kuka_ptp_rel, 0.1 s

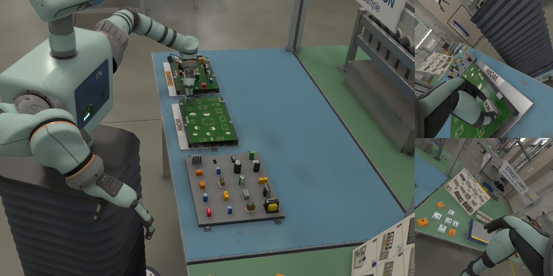R joints 54 131 -42 118 133 -62 33, 365 -433 423, 0 0 -100, 100 0 0, 81, tips 13 -10 103, 18 89 104, 3 90 105. L joints -36 76 7 74 154 -83 -92, 165 593 42, 0 0 -100, -41 91 0, 14, tips 13 -21 104, 13 -59 105, 5 -37 55. Torso joints 311. Base. Camera 635 -942 1040, -19 78 -60, 96 27 4

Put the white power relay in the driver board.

L: PTP_REL {A1 -0.08, A2 -0.14, A3 0.03, A4 0.08, A5 -0.14, A6 0.09, A7 -0.07}
L: GRIP(0.0)
